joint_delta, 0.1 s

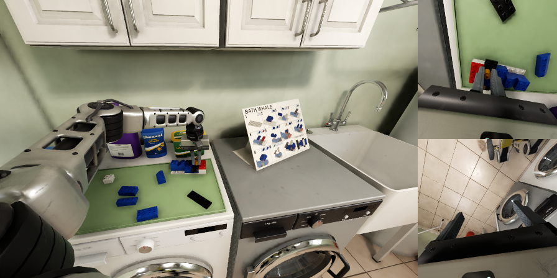R joints -10 107 31 135 -64 92 -129, 278 -292 1087, 0 0 -100, 0 100 0, 110. L joints 95 55 -108 69 98 -78 49, 515 413 928, 0 -1 -100, -60 80 0, 14. Torso joints 432. Base. Head 36 29. Camera 114 54 1332, 71 52 -48, 59 -81 0

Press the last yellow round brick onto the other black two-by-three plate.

L488497501495498510498486 B500500500 E500500
